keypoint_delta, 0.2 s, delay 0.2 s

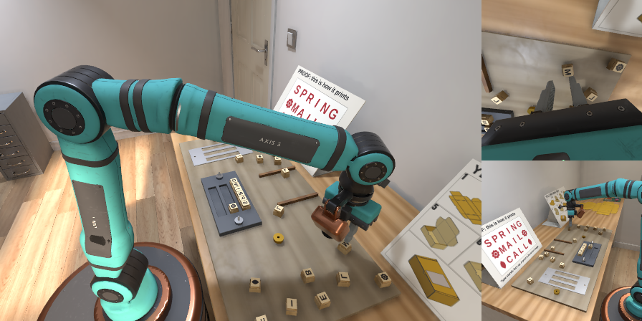R 236 524 417, -1 100 0, 64 1 -76, 29. Camera 1419, -1 58 81, 100 2 0

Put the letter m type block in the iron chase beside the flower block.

R517504493504501501498500497
